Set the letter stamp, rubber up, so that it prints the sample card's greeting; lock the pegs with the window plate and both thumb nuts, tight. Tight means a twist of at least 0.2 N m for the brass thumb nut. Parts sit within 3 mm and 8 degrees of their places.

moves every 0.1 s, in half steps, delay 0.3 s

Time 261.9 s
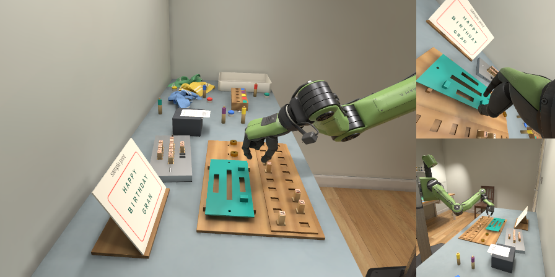C525 R532593414502594533404492527012t515528624i515566626m507543574r490541566e598579444

B489499534
R499500502 B493499522
R499500502 B497500510
R499500502
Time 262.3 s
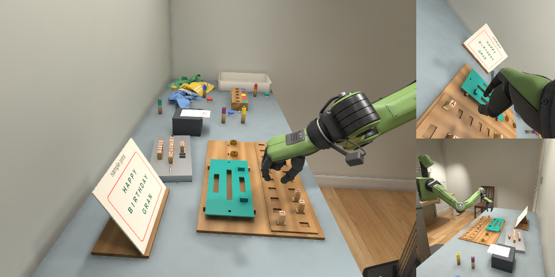C525 R539593391496594533401492511012t515528624i515566626m507543574r490541566e599579431

hold
R500500500
hold
hold
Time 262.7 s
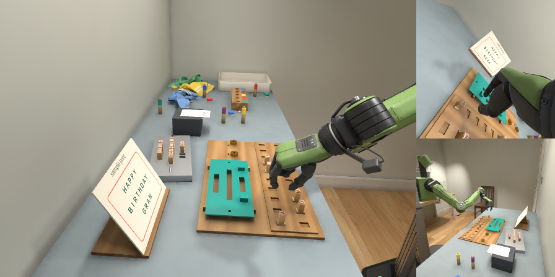C525 R542593386495594533401492507012t515528624i515566626m507543574r490541566e600579428

R500500500500500500500
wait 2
R502524491498500499500t500499500i500501499
R502548484495500496500
R502558484495500496500i500501500
R501552488497500498500
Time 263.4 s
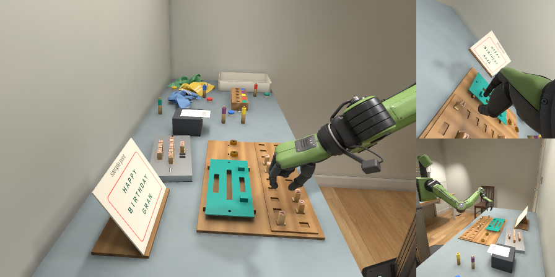C525 R541593386495594533401492507012t515528624i515566626m507543574r490541566e600579428

R501544496497500498500
R502538497
R501530498
R500522500
